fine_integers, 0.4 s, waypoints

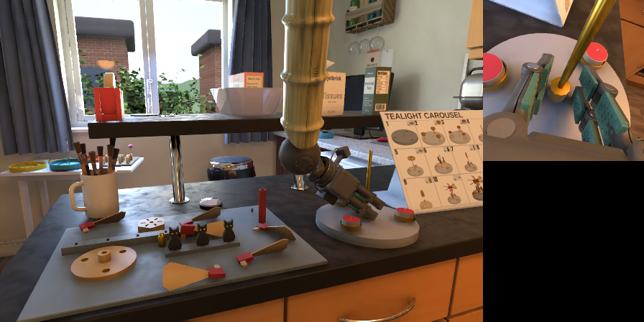R 460 -648 56, -54 -61 -58, -74 67 0, 36. Base. Camera 390 101 311, 47 -86 -21, -88 -48 0
46007,-64832,5622,9073,-20413,4697,3600,0,0,0

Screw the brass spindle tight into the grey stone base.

46019,-64633,5662,12625,-18996,6526,2,-8,1,-1
